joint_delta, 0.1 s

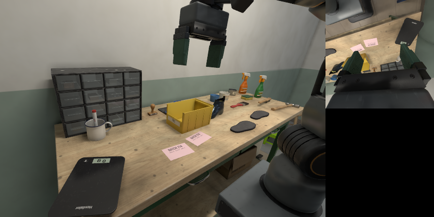R joints -49 -5 85 5 98 54, 273 266 1294, -5 6 -100, 8 99 6, 94. Torso joints 512. Camera 21 543 1317, 75 -55 -38, -57 -82 5

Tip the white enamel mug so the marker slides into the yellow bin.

R569524512563456499500
